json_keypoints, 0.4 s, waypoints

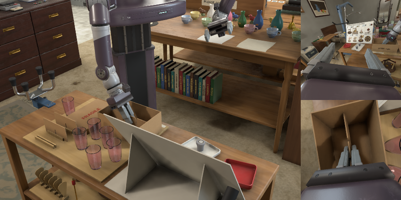R 481 -224 59, 43 26 -87, 51 -86 0, 11. L 349 252 303, 83 -56 -7, -54 -76 -37, 94. Base. Camera 1592 -537 796, -82 30 -49, 37 93 -5
{"right": {"points": [429.5, -255.2, 163.2, 472.9, -210.8, 59.4, 489.0, -237.7, 59.3]}, "left": {"points": [249.6, 318.6, 311.8, 318.3, 208.7, 282.2, 379.8, 294.9, 324.4]}, "base": [0.0, 0.0, 0.000]}

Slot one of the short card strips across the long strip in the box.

{"right": {"points": [429.4, -254.8, 163.5, 470.5, -206.5, 59.6, 491.2, -241.2, 59.5]}, "left": {"points": [249.6, 318.5, 311.7, 318.2, 208.7, 282.1, 379.7, 294.9, 324.5]}}
